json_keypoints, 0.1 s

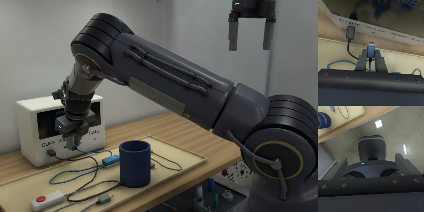R 377 -13 397, 0 0 -100, 0 -100 0, 110. L 663 427 80, 44 5 -90, 39 -91 13, 17. Base. Camera -247 575 447, 86 -43 -26, -44 -90 1
{"right": {"points": [377.5, -12.9, 517.0, 377.2, 52.1, 397.0, 377.2, -77.9, 397.1]}, "left": {"points": [609.9, 420.9, 187.9, 669.8, 410.6, 82.9, 655.6, 444.3, 77.9]}, "base": [0.0, 0.0, 0.000]}

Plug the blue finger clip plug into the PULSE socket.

{"right": {"points": [377.6, -12.8, 517.0, 377.3, 52.0, 396.9, 377.3, -78.0, 397.1]}, "left": {"points": [613.1, 427.8, 181.8, 668.7, 419.2, 75.3, 663.2, 438.7, 72.8]}, "base": [0.1, 0.1, 0.000]}
